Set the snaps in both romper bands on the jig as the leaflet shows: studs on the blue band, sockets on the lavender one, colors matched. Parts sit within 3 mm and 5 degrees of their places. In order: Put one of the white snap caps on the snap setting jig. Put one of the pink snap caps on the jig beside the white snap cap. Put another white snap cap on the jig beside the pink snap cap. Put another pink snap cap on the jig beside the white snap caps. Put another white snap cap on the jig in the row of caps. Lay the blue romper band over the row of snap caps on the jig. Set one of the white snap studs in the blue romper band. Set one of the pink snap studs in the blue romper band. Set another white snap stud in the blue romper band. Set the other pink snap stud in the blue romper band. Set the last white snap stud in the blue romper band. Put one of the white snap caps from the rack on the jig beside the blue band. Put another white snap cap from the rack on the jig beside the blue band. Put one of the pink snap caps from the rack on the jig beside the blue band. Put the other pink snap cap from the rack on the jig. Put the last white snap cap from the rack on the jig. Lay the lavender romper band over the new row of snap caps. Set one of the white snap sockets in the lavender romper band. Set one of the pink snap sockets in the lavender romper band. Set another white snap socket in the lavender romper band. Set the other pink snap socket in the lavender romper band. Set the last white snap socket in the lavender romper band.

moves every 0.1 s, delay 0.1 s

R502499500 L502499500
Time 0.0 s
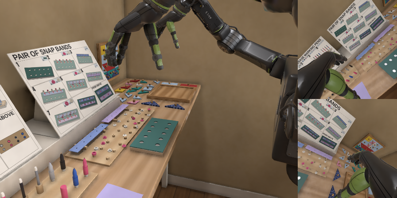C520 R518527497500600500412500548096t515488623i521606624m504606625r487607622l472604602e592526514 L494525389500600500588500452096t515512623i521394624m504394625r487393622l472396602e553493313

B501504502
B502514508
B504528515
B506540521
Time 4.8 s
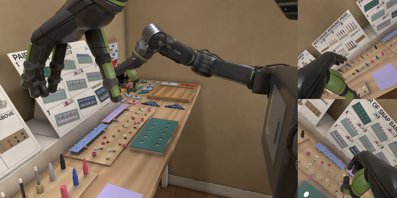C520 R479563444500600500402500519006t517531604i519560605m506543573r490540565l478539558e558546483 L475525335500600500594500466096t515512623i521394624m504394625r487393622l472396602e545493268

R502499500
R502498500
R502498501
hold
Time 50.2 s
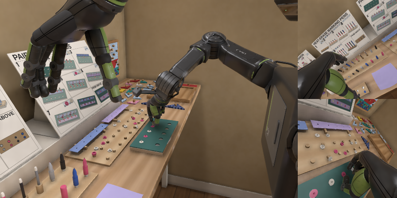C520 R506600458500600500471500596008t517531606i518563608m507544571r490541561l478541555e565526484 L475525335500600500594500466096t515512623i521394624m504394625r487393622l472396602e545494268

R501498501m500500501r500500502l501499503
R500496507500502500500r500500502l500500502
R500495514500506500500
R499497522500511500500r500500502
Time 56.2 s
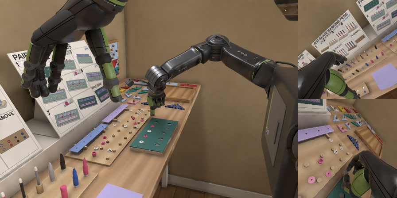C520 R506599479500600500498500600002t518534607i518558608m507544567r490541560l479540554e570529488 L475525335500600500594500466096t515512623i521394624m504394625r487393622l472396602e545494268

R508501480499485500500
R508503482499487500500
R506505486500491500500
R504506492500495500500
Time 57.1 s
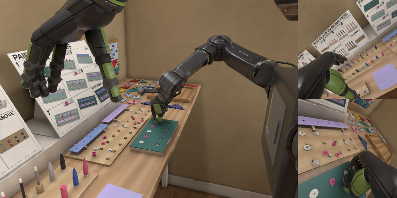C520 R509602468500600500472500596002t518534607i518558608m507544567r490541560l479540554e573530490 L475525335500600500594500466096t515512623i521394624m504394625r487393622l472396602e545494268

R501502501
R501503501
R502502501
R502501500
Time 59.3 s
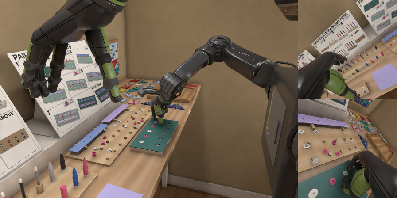C520 R510603469500600500472500596008t518530607i519561607m507544566r490542559l478540554e573530490 L475525335500600500594500466096t515512623i521394624m504394625r487393622l472396602e545494268

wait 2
Ri499501501
R501498500
R501495500
R501492500t500501500
R501489500t500502500m500499503r500499503l500500502
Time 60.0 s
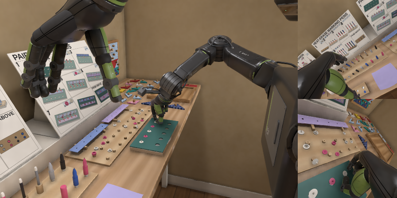C520 R510602469500600500472500596010t518529607i518563608m507544566r490542559l478540554e573530490 L475525335500600500594500466096t515512623i521394624m504394625r487393622l472396602e545494268

R501490500m500499505r500498503l501498503
Rm500500506r500498504l501498503
Rm500500505r500499503l501499503
Rm500500502
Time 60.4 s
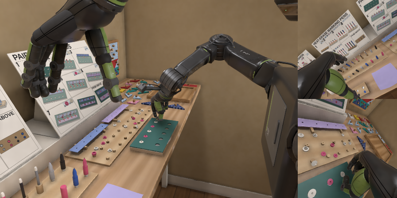C520 R510599469500600500472500596008t518530607i518563608m507543572r490540563l479538557e574529490 L475525335500600500594500466096t515512623i521394624m504394625r487393622l472396602e545494268

Rm499500502r500500502
R499495499500499500500l500500501
R496489496500497500500
R490486491500493500500e496490495
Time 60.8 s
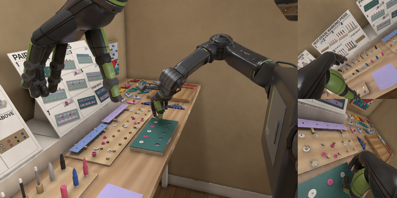C520 R509598468500600500471500596007t518531606i518563608m506543574r490540565l479538559e574529490 L475525335500600500594500466096t515512623i521394624m504394625r487393622l472396602e545494268

R482486485500488500500r500500501l500501501
R477485482500484501500
R475485481500483501500
R480488484500485500500
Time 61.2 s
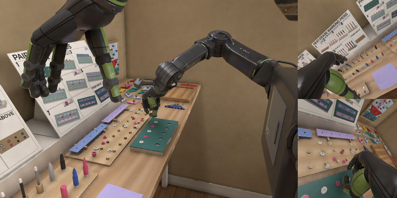C520 R501592462500600500453500588007t518531606i518563608m506543574r490540566l479539560e571525487 L475525335500600500594500466096t515512623i521394624m504394625r487393622l472396602e545493268

R487492489500490500500
R494495495500495501500
hold
R501498500
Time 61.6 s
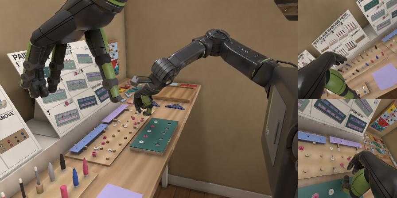C520 R495590458500600500442500581007t518531606i518563608m506543574r490540566l479539560e568524485 L475525335500600500594500466096t515512623i521394624m504394625r487393622l472396602e545493268

hold
hold
R495500495500497500500t499489501i499512499
R488501489500493500500t497483506i497522509
R480501482500490500500t498479514i496530517
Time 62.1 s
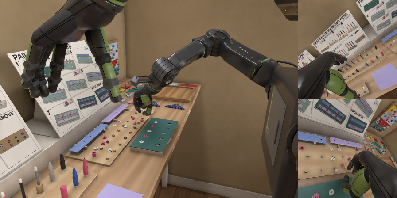C520 R494589457500600500440500580010t517529607i518565608m506543574r490540566l479539560e568524485 L475525335500600500594500466096t515512623i521394624m504394625r487393622l472396602e545494268

R474500478500487500500t499471516i499529515
R471499476500486500500t501473510
R471499476500485501500t500482502i501510499
R472499477500485501500t499492498
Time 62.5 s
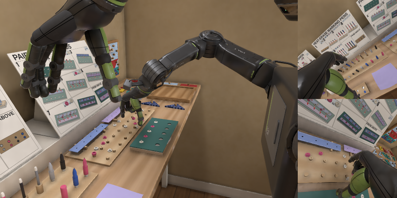C520 R483590448501600500427500568062t516496625i515601625m506543574r490540566l479539560e560525480 L475525335500600500594500466096t515512623i521394624m504394625r487393622l472396602e545493268

R472499478500485501500i500503499
R472499478500486501500
R473501478500486500500e483504483
R476506482499486500500
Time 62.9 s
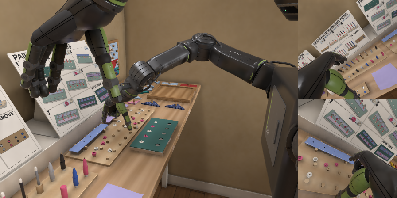C520 R470590438500600500414500550072t515488623i515606623m506543574r490540566l479539560e552527473 L475525335500600500594500466096t515512623i521394624m504394625r487393622l472396602e545494268

R479511488499488501500
R487512495500492501500
R494510500500496501500
hold
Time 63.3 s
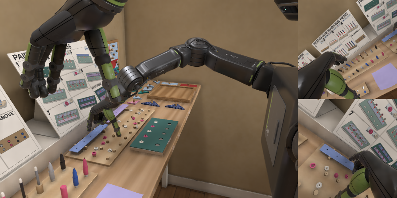C520 R461594432501600500406501534072t515488623i515606623m506543574r490540566l479539560e546531468 L475525335500600500594500466096t515512623i521394624m504394625r487393622l472396602e545493268

R501501501
hold
hold
hold
hold
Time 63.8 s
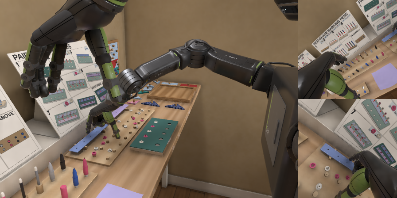C520 R460596433500600500406500533072t515488623i515606623m506543574r490540566l479539560e546532468 L475525335500600500594500466096t515512623i521394624m504394625r487393622l472396602e545493268

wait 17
R501500501
R501502501
R501503501
R501503500
R501502500
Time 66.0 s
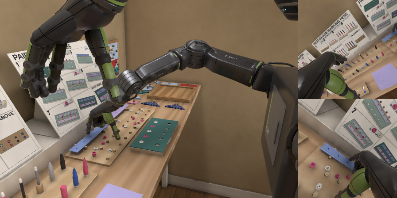C520 R460597433500600500406500533072t515488623i515606623m506543574r490540566l479539560e546532468 L475525335500600500594500466096t515512623i521394624m504394625r487393622l472396602e545493268

R501501500
hold
R501500501
hold
hold
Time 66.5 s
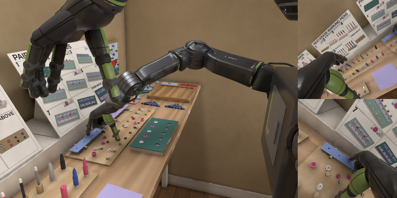C520 R460598433500600500406500533072t515488623i515606623m506543574r490540566l479539560e545533468 L475525335500600500594500466096t515512623i521394624m504394625r487393622l472396602e545493268

hold
Ri500499500
hold
R502500501
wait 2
Ri500498500
R501499501i500496501
Ri500494502
Ri500493502
Ri500492502
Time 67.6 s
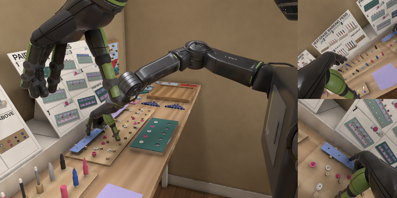C520 R460598433500600500406500533071t515488623i515604623m506543574r490540566l479539560e545533468 L475525335500600500594500466096t515512623i521394624m504394625r487393622l472396602e545493268

Ri501492502
Ri501493502
Ri501492502
Ri500491502
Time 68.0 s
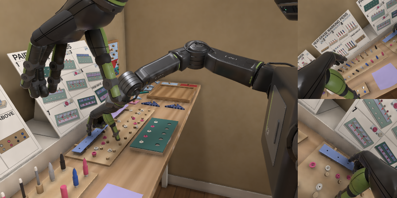C520 R460598433499600500406499533069t515488623i515600625m506543574r490540566l479539560e546533468 L475525335500600500594500466096t515512623i521394624m504394625r487393622l472396602e545493268

hold
hold
hold
Ri501495501
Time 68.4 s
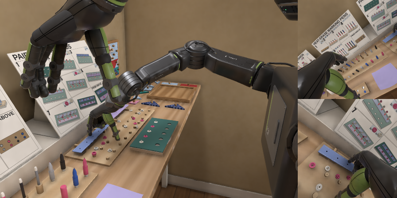C520 R460598433499600500406499534068t515487623i515597626m506543574r490540566l479539560e546533468 L475525335500600500594500466096t515512623i521394624m504394625r487393622l472396602e545493268

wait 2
R503501500
R504501500
R505501499
R506501499
R506501499
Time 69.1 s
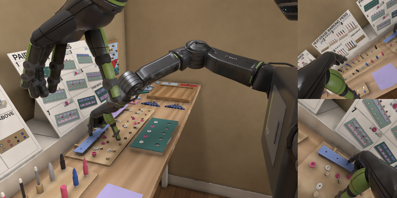C520 R461598433499600500406499534067t515487623i516596626m506543574r490540566l479539560e546533468 L475525335500600500594500466096t515512623i521394624m504394625r487393622l472396602e545493268

R505501499
R505501499
Ri500496501
hold
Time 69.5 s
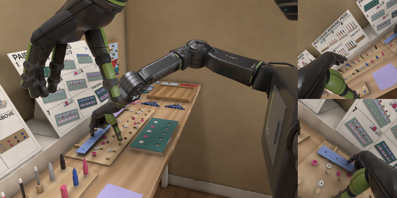C520 R462598432499600500406499534067t515487623i516595626m506543574r490540566l479539560e546532469 L475525335500600500594500466096t515512623i521394624m504394625r487393622l472396602e545493268

hold
Ri500497500
Ri500498500
hold
hold
Ri499499500
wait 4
Ri500498501
hold
hold
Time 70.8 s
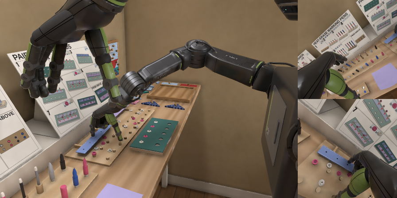C520 R462598432499600500406499533067t515487623i515595626m506543574r490540566l479539560e546532469 L475525335500600500594500466096t515512623i521394624m504394625r487393622l472396602e545493268

Ri500499500
hold
Ri500501499
Ri501501500
Ri501501500
hold
hold
Ri500501500
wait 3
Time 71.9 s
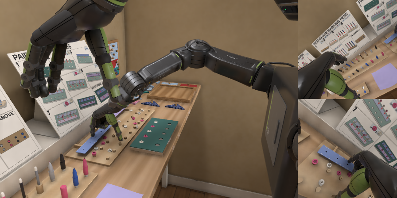C520 R463598432500600500406500533068t515487623i516597626m506543574r490540566l479539560e546532469 L475525335500600500594500466096t515512623i521394624m504394625r487393622l472396602e545493268

Ri500502499
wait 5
Ri499500500
hold
Ri500499500
hold
hold
Ri500498501
hold
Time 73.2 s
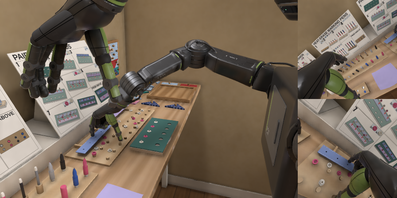C520 R462598432500600500406500533068t515487623i515597625m506543574r490540566l479539560e546532469 L475525335500600500594500466096t515512623i521394624m504394625r487393622l472396602e545493268

Ri500497501
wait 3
Ri501498500
hold
hold
R502500500
hold
R501498501500500500500i500497501
R501496501i500496501
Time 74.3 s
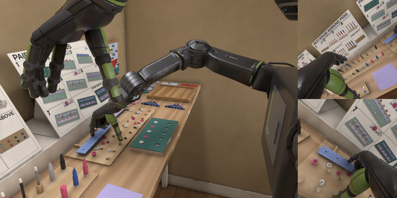C520 R462598432500600500406500534068t515487623i516597625m506543574r490540566l479539560e546532469 L475525335500600500594500466096t515512623i521394624m504394625r487393622l472396602e545493268

R501494501
R499491501i500502500
R497490502i499510498
Ri499511497
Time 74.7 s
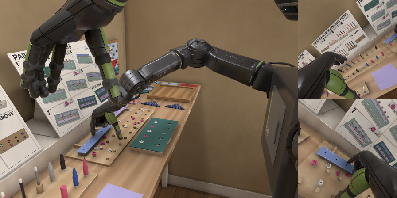C520 R462596432500600500406500534066t515487623i516594626m506543574r490540566l479539560e547531469 L475525335500600500594500466096t515512623i521394624m504394625r487393622l472396602e545493268

R500497501
Ri500504499
hold
hold
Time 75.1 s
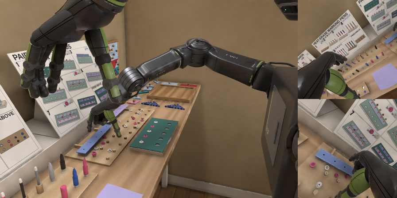C520 R461595433500600500406500533072t515487623i515605624m506543574r490540566l479539560e547531469 L475525335500600500594500466096t515512623i521394624m504394625r487393622l472396602e545493268

hold
R498499502500499500500t500513502i500494502
R493499504500497500500t500517500i500489502
R488500506499496500500t500516497i500488501
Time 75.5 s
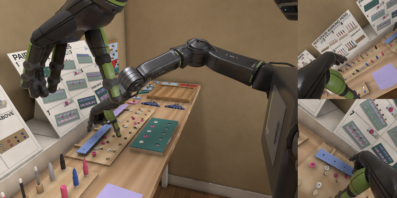C520 R461594433500600500406500533069t515490623i515605624m506543574r490540566l479539560e546531469 L475525335500600500594500466096t515512623i521394624m504394625r487393622l472396602e545493268

R486500507499496500500t500511491i500489497
R489500506500497500500t501512484i500490492
R493498504500498500500t501510486i501487482
Rt501512491i501489485
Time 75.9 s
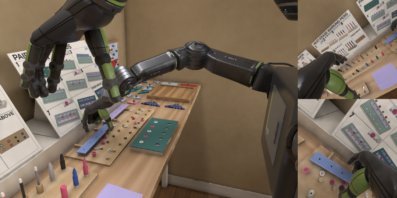C520 R455595435500600500404500528040t515510616i515588622m506543574r490540566l479539560e545533467 L475525335500600500594500466096t515512623i521394624m504394625r487393622l472396602e545493268

Rt500504497i501490491
Rt500505499i500497498
Rt500500499
Rt500502499i500498499m500500499r500501499l500500499
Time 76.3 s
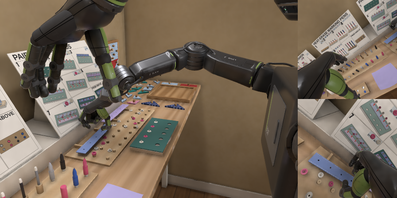C520 R454595436501600499404501527024t516520607i516574608m506543574r490540566l479539560e544534467 L475525335500600500594500466096t515512623i521394624m504394625r487393622l472396602e545493268

Ri500497500m501500500r500501500l500499500
Rt501500500i500497499m500500499r500500499l500500499
Rt500500501i500499500m500500501r500500501l500500501
R501501500t500501500i500497499m500500499r500500499l500500499
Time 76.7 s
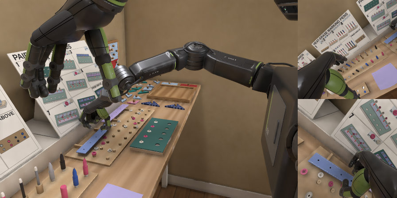C520 R454595436500600499404501527022t517521606i517572607m506544574r490540566l479539559e544534467 L475525335500600500594500466096t515512623i521394624m504394625r487393622l472396602e545493268

R500503500t500501500i500500501m500500501r500500501l500500501
R501505500
R501505500
R502505500
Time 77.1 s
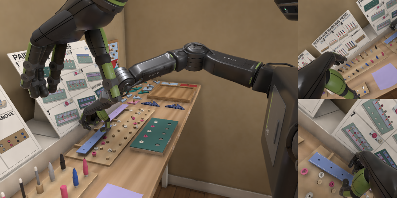C520 R454597436501600500404501527020t517522606i517572608m506543575r490540566l479539560e544534467 L475525335500600500594500466096t515512623i521394624m504394625r487393622l472396602e545493268

R502504501
R502504501
R501504501501500501500
R501504501
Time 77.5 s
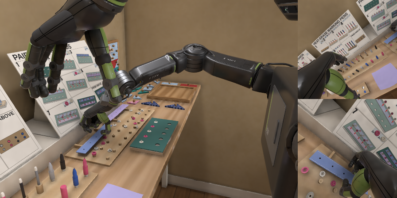C520 R454599436500600500404500527020t517522606i517572608m506543575r490540567l479539560e544536467 L475525335500600500594500466096t515512623i521394624m504394625r487393622l472396602e545493268

R501504500
R501503500
R501502501
hold
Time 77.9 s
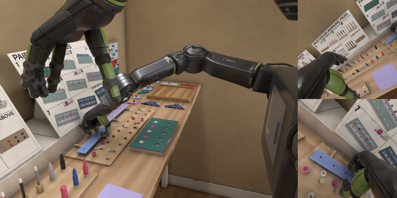C520 R454601436500600500404500527020t517522606i517572608m506543575r490540567l479539560e544536467 L475525335500600500594500466096t515512623i521394624m504394625r487393622l472396602e545493268

hold
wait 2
R501500500
R501502500
R501503500
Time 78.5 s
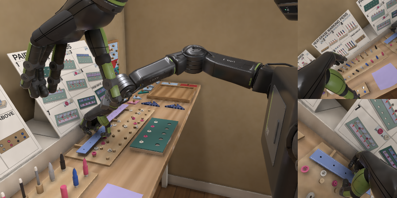C520 R454601436500600500404500527020t517522606i517572608m506543575r490540567l479539560e544537467 L475525335500600500594500466096t515512623i521394624m504394625r487393622l472396602e545493268

R501503500
hold
hold
hold
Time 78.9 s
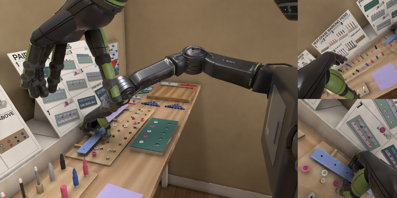C520 R454603435500600500404500527020t517522606i517572608m506543575r490540567l479539560e543538466 L475525335500600500594500466096t515512623i521394624m504394625r487393622l472396602e545493268

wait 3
R501498501
hold
hold
R501499500
hold
hold
R501500501
hold
R501500500
